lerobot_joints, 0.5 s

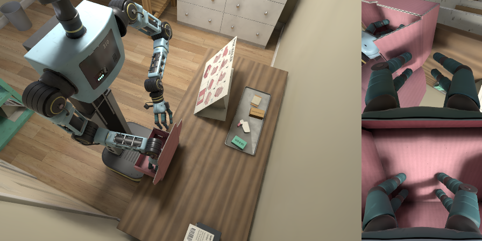R joints -4 -2 -13 92 -3 -89 -79, 372 -148 17, 0 0 -100, -3 100 0, 56, tips 19 -36 131, 19 36 131, -19 36 131, -19 -36 131. L joints 18 44 -75 122 3 -52 3, 338 26 117, 47 -43 -77, -3 87 -50, 38, tips 19 28 131, 19 -26 131, -19 -27 131, -19 27 131. Torso joints 859. Base. Camera 609 -398 1113, -19 43 -89, 91 41 0
{"right_j1.pos": -3.9, "right_j2.pos": -2.2, "right_j3.pos": -13.0, "right_j4.pos": 91.8, "right_j5.pos": -2.9, "right_j6.pos": -88.5, "right_j7.pos": -79.0, "right_grip.pos": 50, "right_thumb_x.pos": 18.5, "right_thumb_y.pos": -36.2, "right_thumb_z.pos": 131.1, "right_index_x.pos": 18.6, "right_index_y.pos": 35.9, "right_index_z.pos": 131.1, "right_middle_x.pos": -18.6, "right_middle_y.pos": 36.1, "right_middle_z.pos": 131.2, "right_ring_x.pos": -18.6, "right_ring_y.pos": -36.2, "right_ring_z.pos": 131.1, "left_j1.pos": 17.9, "left_j2.pos": 43.7, "left_j3.pos": -74.8, "left_j4.pos": 122.0, "left_j5.pos": 3.2, "left_j6.pos": -51.9, "left_j7.pos": 3.4, "left_grip.pos": 34, "left_thumb_x.pos": 18.7, "left_thumb_y.pos": 28.3, "left_thumb_z.pos": 130.6, "left_index_x.pos": 18.6, "left_index_y.pos": -25.8, "left_index_z.pos": 130.7, "left_middle_x.pos": -18.6, "left_middle_y.pos": -27.2, "left_middle_z.pos": 131.4, "left_ring_x.pos": -18.6, "left_ring_y.pos": 27.2, "left_ring_z.pos": 130.8, "t1.pos": 859.0, "forward.pos": 0.0, "left.pos": 0.0, "turn_left.pos": 0.0}

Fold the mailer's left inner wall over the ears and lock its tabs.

{"right_j1.pos": -3.7, "right_j2.pos": -2.3, "right_j3.pos": -13.1, "right_j4.pos": 89.5, "right_j5.pos": -3.2, "right_j6.pos": -86.2, "right_j7.pos": -78.6, "right_grip.pos": 60, "right_thumb_x.pos": 17.7, "right_thumb_y.pos": -38.0, "right_thumb_z.pos": 131.2, "right_index_x.pos": 18.6, "right_index_y.pos": 45.9, "right_index_z.pos": 132.0, "right_middle_x.pos": -18.6, "right_middle_y.pos": 36.2, "right_middle_z.pos": 132.0, "right_ring_x.pos": -18.6, "right_ring_y.pos": -35.8, "right_ring_z.pos": 131.5, "left_j1.pos": 16.7, "left_j2.pos": 34.1, "left_j3.pos": -76.3, "left_j4.pos": 111.4, "left_j5.pos": -1.6, "left_j6.pos": -51.2, "left_j7.pos": 3.7, "left_grip.pos": 42, "left_thumb_x.pos": 18.7, "left_thumb_y.pos": 30.0, "left_thumb_z.pos": 131.2, "left_index_x.pos": 18.6, "left_index_y.pos": -33.2, "left_index_z.pos": 131.7, "left_middle_x.pos": -18.6, "left_middle_y.pos": -30.2, "left_middle_z.pos": 131.2, "left_ring_x.pos": -18.6, "left_ring_y.pos": 29.2, "left_ring_z.pos": 131.1, "t1.pos": 857.7, "forward.pos": 0.1, "left.pos": -0.1, "turn_left.pos": 0.0}
